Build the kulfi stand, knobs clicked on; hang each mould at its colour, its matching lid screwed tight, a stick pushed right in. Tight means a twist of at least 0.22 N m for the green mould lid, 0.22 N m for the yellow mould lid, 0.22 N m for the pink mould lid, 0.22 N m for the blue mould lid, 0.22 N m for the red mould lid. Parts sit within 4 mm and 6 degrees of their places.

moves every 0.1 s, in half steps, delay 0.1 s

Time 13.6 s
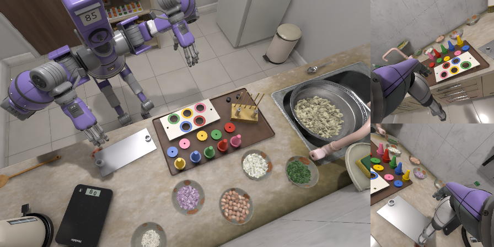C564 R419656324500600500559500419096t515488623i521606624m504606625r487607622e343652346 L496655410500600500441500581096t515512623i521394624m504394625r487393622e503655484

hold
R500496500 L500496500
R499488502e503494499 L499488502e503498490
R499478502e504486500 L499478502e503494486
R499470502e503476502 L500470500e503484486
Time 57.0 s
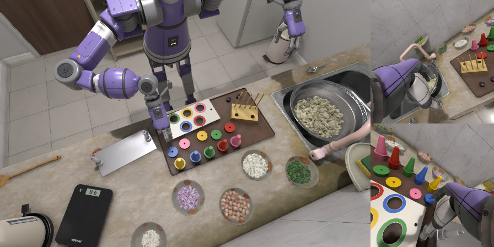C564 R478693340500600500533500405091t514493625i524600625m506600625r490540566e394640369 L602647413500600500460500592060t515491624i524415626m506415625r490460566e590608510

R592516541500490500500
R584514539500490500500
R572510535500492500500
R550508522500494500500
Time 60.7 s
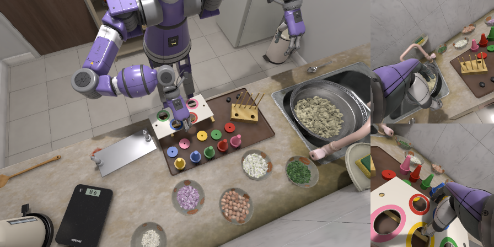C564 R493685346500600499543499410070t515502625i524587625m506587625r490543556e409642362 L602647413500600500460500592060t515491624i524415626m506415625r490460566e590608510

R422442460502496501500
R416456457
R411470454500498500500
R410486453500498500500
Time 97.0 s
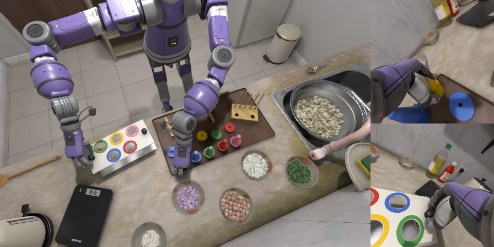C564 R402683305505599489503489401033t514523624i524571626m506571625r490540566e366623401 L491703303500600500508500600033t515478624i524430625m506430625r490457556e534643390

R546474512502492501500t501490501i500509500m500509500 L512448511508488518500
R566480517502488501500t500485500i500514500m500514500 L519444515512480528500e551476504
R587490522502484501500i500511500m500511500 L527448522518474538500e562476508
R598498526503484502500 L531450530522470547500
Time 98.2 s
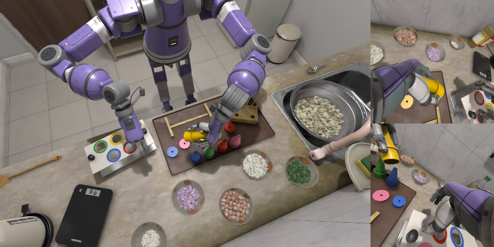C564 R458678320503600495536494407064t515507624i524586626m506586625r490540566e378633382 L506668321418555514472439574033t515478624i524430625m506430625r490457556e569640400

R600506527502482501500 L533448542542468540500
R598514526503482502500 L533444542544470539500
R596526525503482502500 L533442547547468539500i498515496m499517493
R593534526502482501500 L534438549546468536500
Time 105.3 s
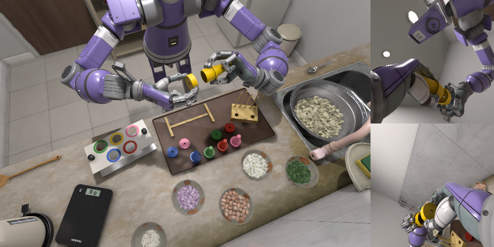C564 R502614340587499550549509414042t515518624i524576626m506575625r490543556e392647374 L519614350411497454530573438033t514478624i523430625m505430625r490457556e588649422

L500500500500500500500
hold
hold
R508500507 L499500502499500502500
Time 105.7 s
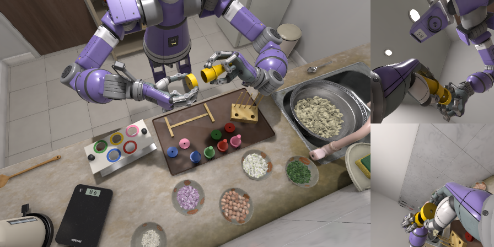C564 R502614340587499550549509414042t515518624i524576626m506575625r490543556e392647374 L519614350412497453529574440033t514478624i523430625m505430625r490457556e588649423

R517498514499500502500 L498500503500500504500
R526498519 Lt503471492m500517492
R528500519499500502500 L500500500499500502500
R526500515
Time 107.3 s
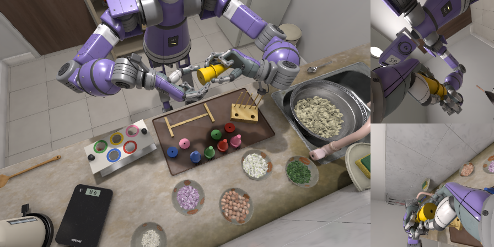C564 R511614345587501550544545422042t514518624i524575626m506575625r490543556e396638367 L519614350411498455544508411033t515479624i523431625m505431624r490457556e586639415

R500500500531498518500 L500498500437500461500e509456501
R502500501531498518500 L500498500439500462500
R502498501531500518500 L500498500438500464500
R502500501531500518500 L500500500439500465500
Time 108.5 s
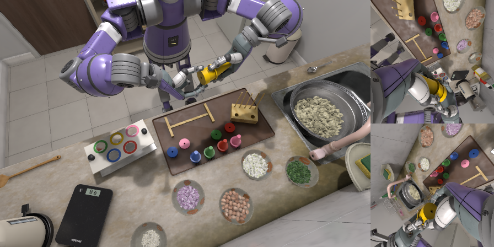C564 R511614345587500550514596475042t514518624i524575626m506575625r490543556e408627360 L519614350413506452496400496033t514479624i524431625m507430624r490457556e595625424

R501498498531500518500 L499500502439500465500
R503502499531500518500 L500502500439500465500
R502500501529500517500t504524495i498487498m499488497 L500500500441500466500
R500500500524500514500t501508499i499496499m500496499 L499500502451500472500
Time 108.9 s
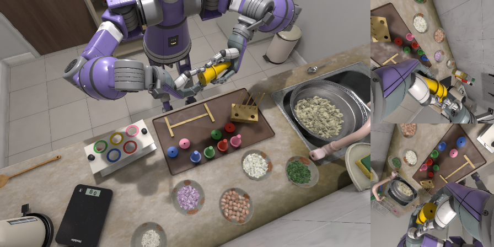C564 R511614345587500550501600498042t514518624i524575626m506575625r490543556e414624358 L519614350414506449470413540033t514479624i524431625m507430624r490457556e598625430

R500500500517500510500t500499500i500501500m500501500 L499500502465500480500
R499500497509500505500t500499500i500501500 L498502499483500490500
R498500496t501499500i500502500m500502500 L498502499497500498500
R497500498493500496500t501499500i500502500m500502500e489496503 L500502500516500509500t503470491
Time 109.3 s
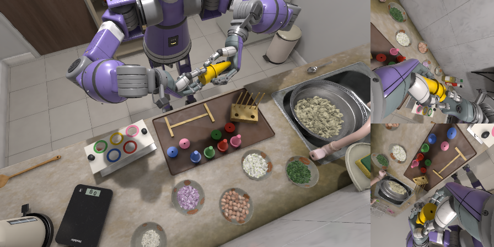C564 R511614345587500550493599512046t514516624i524577626m506577625r490543556e417623357 L519614350415506448458433561033t514479624i524431625m507430624r490457556e600628433

R498500499483500490500t501494500i500505500m500505500r500499501 L500500500533500519500
R500500500474500485500t500493500i500507500m501509500r500499505 L501500498552500530500
R500502500467500481500i500505500r500497506 L501500498566500538500e488480472
R500500500464500479500t500498500m500502500r500498506 L501500498575500543500
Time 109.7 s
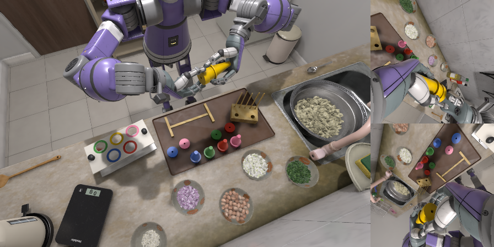C564 R511614345586500550500600501056t514511624i524582626m506582625r490542558e414623358 L519614350414506449468416544033t514479624i524431625m507430624r490457556e598626431

R500500500464500479500r500499505 L500500500575500543500
R500500500462500478500t501500500 L500498500576500544500
R500502500462502478500 L500500500575500543500
R500500500462502478500r500500501 L498500499575500543500
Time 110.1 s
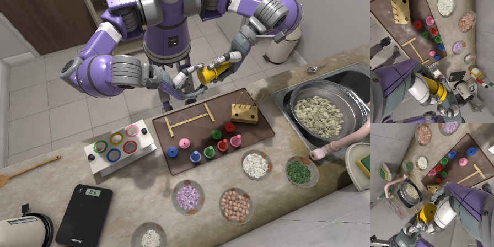C564 R511614345586500550515595473061t515509624i524584626m506585625r490540565e408627360 L519614350413506452498400490033t514479624i524431625m507430624r490457556e595624424

R500500500464500479500 L498502499571502541500
R500500500475500483500 L500502500552502530500
R500500500485500489500 L500502500535500520500t504470491
R500500500488500493500e487500506 L500500500526500515500
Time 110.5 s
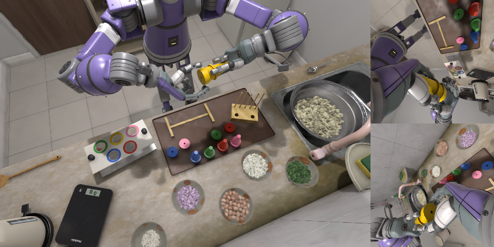C564 R511614345587500550528582451060t515509624i524584626m506585625r490540566e403631363 L519614350411504455524421444033t514479624i524431625m507430624r490457556e590626417

R501500503488500493500 L500500500523500516500
R500500500488500493500 L500500500523500516500
R500500500486500492500 L500502500528500516500
R500500500477500487500 L500500500545500526500
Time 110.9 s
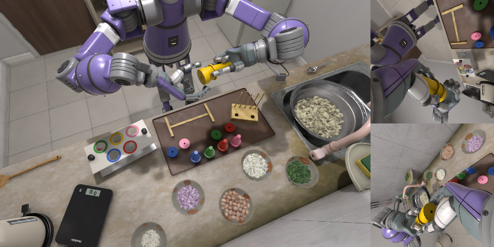C564 R511614345587500550533575443060t515509624i524584626m506585625r490540566e401632364 L519614350410502456533436430033t515479624i524431625m507430624r490457556e589628416

R500502500471500483500 L500500500559500534500
R500500500474500485500 L500502500552500530500
R500500500483500490500 L500500500535500520500
R500500500489500491500 L500500500526500515500
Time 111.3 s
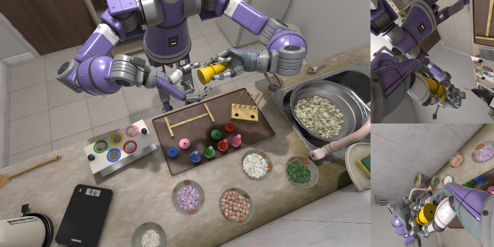C564 R511614345587500550540560430060t515509624i524584626m506585625r490540566e398635366 L519614350410500456542474413033t515479624i524431625m507430624r490457556e587633414

R500500500489500491500 L500500500524500514500
R501500498488500493500 L500502500524500514500
R500500500486500492500t500503500i500498500m500497500 L500500500528500516500e501512505
R502500501477500487500t500505500i500496500m500495500 L497500501545500526500
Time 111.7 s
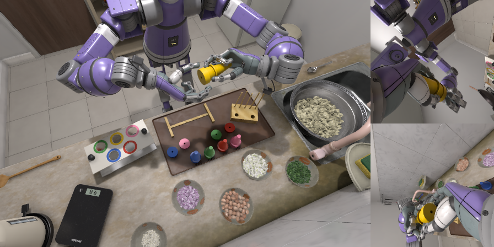C564 R511614345587500550543551425060t515509624i524584626m506585625r490540566e397637367 L519614350410499456544495410033t515479624i524431625m507430624r490457556e586636414

R500500500467502481500t500505500i500496500m500495500 L499500502563500539500t504469491m498516494
R500500500464502479500t500505500i500495500m500495500 L500502500572500544500
R500500500465500480500t500504500i500495500m500495500 L500502500571500541500
R500500500477500484500t500499500i500495500m500495500 L499500502550500529500
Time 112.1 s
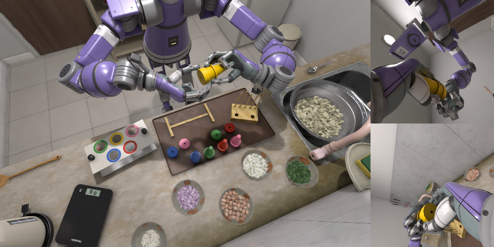C564 R511614345587500549547528416051t515514624i524580626m506579625r490540566e396641369 L519614350411496455539543419033t516479624i523431625m505430624r490457556e587644418

R500500500487500490500t499498500i500494500m500495500 L501498503525500517500
R500500500493500496500i500494500m500499500 L500498500513500510500
R501500498495500497500i500494500m500501500 L500500500510500506500
R500500500495500497500t499512499i499495499m500494499r500500499 L500500500512500507500
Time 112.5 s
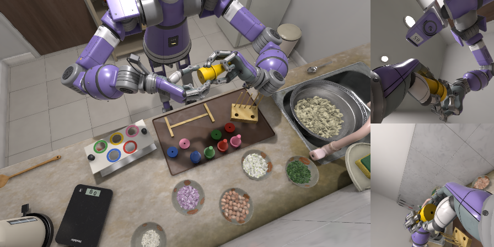C564 R511614345587500549549513414047t516512624i524574626m506575626r490540566e396645370 L519614350412494454531568434033t516479624i523431625m505431624r490457556e588649421

R500502500495500497500t501525495i499490497m500488496r500500497 L500500500512500507500
Rt502534492i498485496m500484495 L500500500
R500500500498500499500r500500497 Lt502470490i499514496
Rt501533492i498483496m499484495r500500497
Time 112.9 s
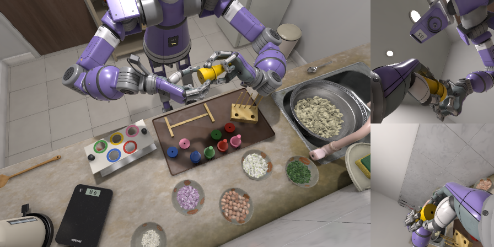C564 R511614345587500549549509413042t517515624i524572625m506573625r490540563e396646370 L519614350412495453528574439033t516479624i523431625m505431624r490457556e588650423

hold
Rt500529493i498486497m500486496r500500497 L500500500498500499500t502465488i498517495m500517493
R502502501507500504500t501532492i498485496m500485495 L500500500488500493500t503460484i497519493m500520491
R502502501514500508500t501533491r500501497 L500500500474500485500t503459483i497520493
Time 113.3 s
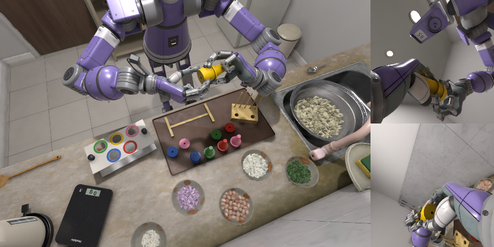C564 R511614345587500549549509413042t517515625i524572625m506573625r490540560e396646370 L519614350412495453528574439033t516479624i524431625m505431624r490457556e588650422

R502500501523500513500 L500498500456500477500
R500500500528500516500t502533491m500484495r500501498 L500498500442500469500
R500502500531500518500 L498498499438500464500e498452476
R500502500531500518500 L499498497439500462500
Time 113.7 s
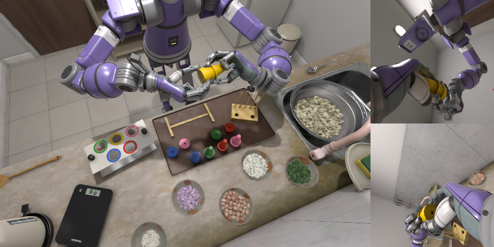C564 R512614345587499549548526416042t516516624i525572625m506573625r490541557e396642369 L519614350411495455538547420032t516478624i523431625m505431624r490457556e587645418

R500500500531500518500t503535491i497483496m499483494r500502499e506472490 L501498498439500465500
R502500501532500521500t503532491i497484496 L500498500436498463500t502460484m500521491
R502502501530500520500 L500498500438498464500
R502502501531500518500m500484494 L501498498438498464500
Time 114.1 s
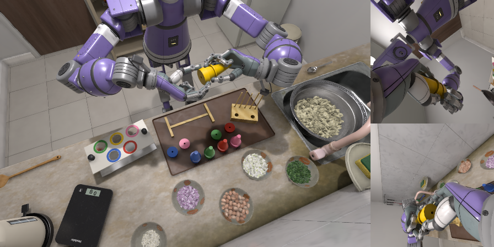C564 R512614345587499549543551425042t516516624i524572626m506573626r490543556e397637367 L519614350410498456544495410032t516477624i523431625m505431624r490457556e587636414

R501502503531500518500 L501498498439500462500
R501500503530500520500t502536490i498481495m500482494 L500498500439498462500
R502500501530500520500t501534490i498482495m500483494 L500498500439498465500t501460484
R502500501531500518500t501533491i497483495 L500498500438500464500
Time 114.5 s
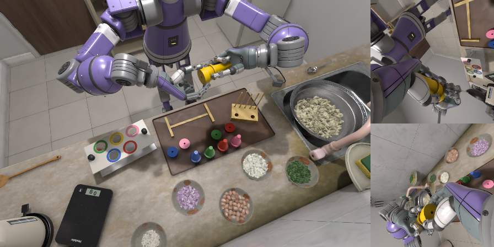C564 R512614345587500549534572440042t517516624i524572626m506573625r490543556e401633364 L519614350410502456536444425032t516477624i523431625m505430624r490457556e589629415

R502500501529500517500t501532492i497484496m499484495 L500498500438500464500
R500500500531500518500 L500498500438498464500
R501500503531500518500t503535490i498483495m499483494 L500498500439498465500
R501500503531500518500t502532492i498484496m500484495 L500498500439500465500
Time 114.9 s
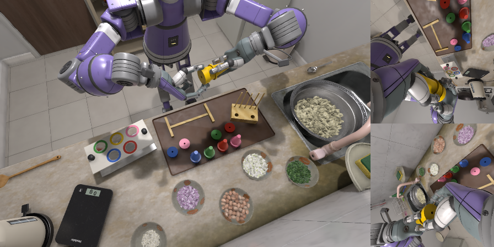C564 R512614345587499549524588459042t516516624i524572625m506573625r490543556e405629361 L519614350411504454516409461032t515477624i523431625m505430624r490457556e592625420

R502500501528500519500 L500500500438500464500e520488530
R502500501530500520500e519478490 L500500500438498464500
R502500501531500518500t502534490i497483495m500483494 L499500502439498465500
R502498501531500518500t502533491 L499500502439498462500
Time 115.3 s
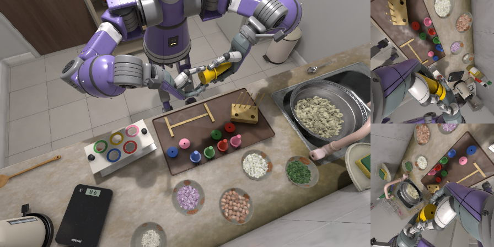C564 R512614346587500549511598481042t516516624i524572625m506573626r490543556e409626359 L519614350413506452490401507032t514477624i523431625m505430624r490457556e596624426

R502500501531500518500t502532492i498484496 L500500500439500462500
R500498500529500517500 L501500498442500464500
R500500500524500514500t503534491i498483496 L501502498451498472500
R501498503517500510500t503532492i497484496 L500502500465498480500
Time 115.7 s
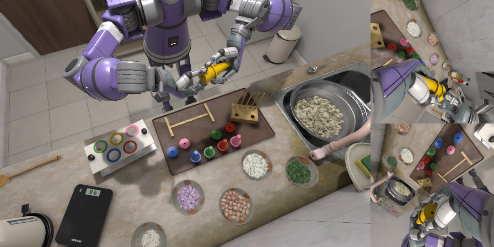C564 R512614346587500549498600504042t516516624i524572625m506573626r490543556e415623357 L519614350414506449465420549032t514477624i523431625m505430625r490457556e599625432

L500502500481500489500
R500498500502500501500
hold
Rt501532492
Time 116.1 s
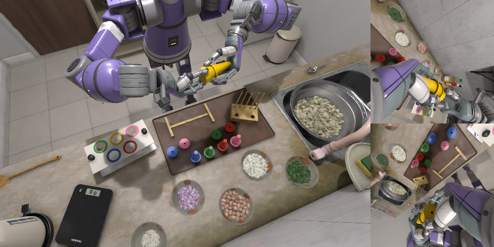C564 R512614346587500549493599512042t517516624i524572626m506573625r490543556e416622357 L519614350415505448458433562032t514477624i523431625m505430625r490457556e600627434

Rt501524495i499487497m500488496
Rt500508499i500496499m500496499
R500500500t500499500i500501500m500501500
Rt500499500i499501500m500501500
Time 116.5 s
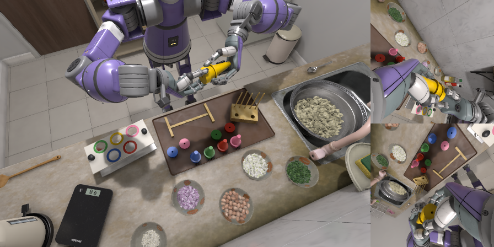C564 R512614346587500549493599512044t517515624i525573626m506574626r490543556e416622357 L519614350415505448458433562032t514477624i523431625m505430625r490457556e600627434

R498500499t500498500i499501500m500501500
R498500499493500496500t500498500i499501500m500501500 L501500498516500509500
R500500500484500491500t500495500i500506500m500505500r500499502 L501500498533500519500
R500500500474500485500t499494500i500510500m500510500r500499505 L499500497552500530500
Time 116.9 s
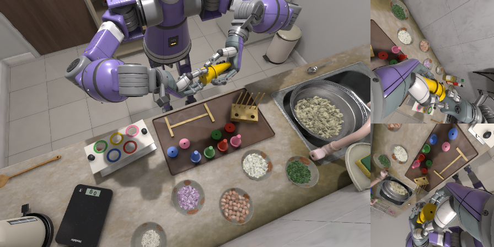C564 R512614346587500550495600508049t517513624i524576626m506577626r490543556e416623357 L519614350415505448461427556032t514477624i523431625m505430625r490457556e600627433

R500500500467500481500t498496500i500508500m500507500r500497506 L498500499568500539500
R500500500464500479500t498499500i500503500r500498506 L500500500574500540500
R499500497462500478500r500499505 L500500500576500544500
R499500497462500478500r500500504 L500500500576500544500
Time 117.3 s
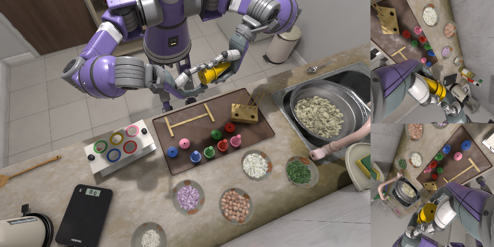C564 R512614346587500550509598483061t515508624i524585626m506585626r490540563e411625358 L519614350413506451486402511032t514477624i523431625m505430625r490457556e597624427

R500500500464500479500 L500500500573500542500e480498470
R500500500462502478500 L498500499575500543500
R500500500462500478500 L498500499576500544500
R500502500464500479500 L501504498576500544500
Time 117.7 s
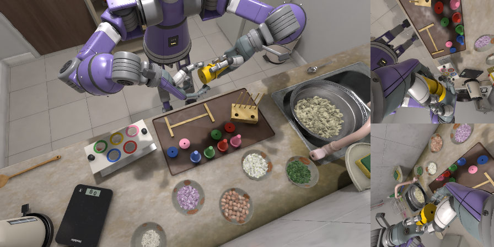C564 R512614346587500549524587456061t515509624i524584626m506585626r490540566e405629361 L519614350412505454518412457032t514477624i523431625m505430625r490457556e592624420

R500500500465500477500 L500502500572500544500
R500500500465500477500e475516516 L500500500572500544500
R500498500464500479500t500503500i500499500m500497500 L500500500575500543500
R500500500462500478500t500505500i500496500m500495500 L499502502575502543500
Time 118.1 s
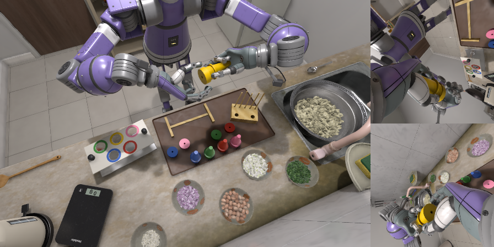C564 R512614345587500549537567435061t515509624i524584626m506584626r490540566e400633364 L519614350411501455540457419032t514477624i523431625m505430625r490457556e588629415

R500500500462500478500t500505500m500495500 L497502501574500545500
R500500500464500479500t500505500i500496500m500494500 L500500500575500546500
R500500500465500480500t500499500i500495500m500494500 L500500500570500543500
R500500500472500481500i500494500m500494500 L499500502557500533500e505534519
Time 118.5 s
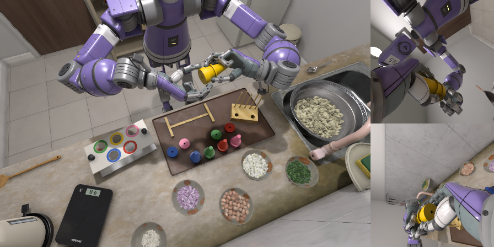C564 R512614345587500550546539420050t516514624i524580626m506578626r490540566e397638367 L519614350411497455543521412032t514477624i523431625m505430625r490457556e586639415

R500500500480500486500t499498500i500494500m500494500 L499500502542500524500
R500500500490500494500i500493500m500500499 L500502500523500513500
R500500500497500498500i500496499
Rt501517498i499491498m500491497r500500499
